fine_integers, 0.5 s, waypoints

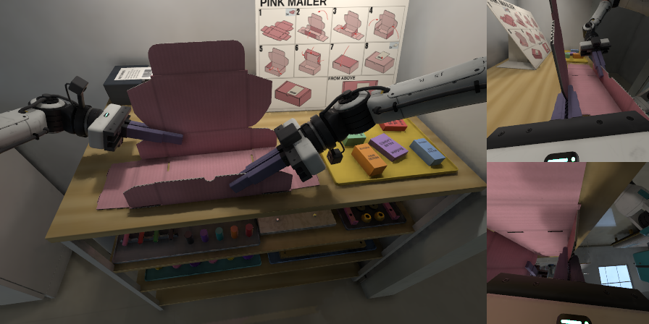R 429 -37 40, -10 84 -53, -98 1 19, 3. L 573 87 54, -7 -95 -30, -98 1 21, 3. Head -8 48. Camera 148 -11 422, 66 -9 -74, -14 -99 0
42912,-3671,4025,-15617,17498,10627,283,57349,8715,5396,14891,-12877,8623,277,-1386,8399

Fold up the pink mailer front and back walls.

43857,-3579,3543,-14732,19228,13224,0,57332,8671,5201,14883,-12945,8626,0,-1390,8387
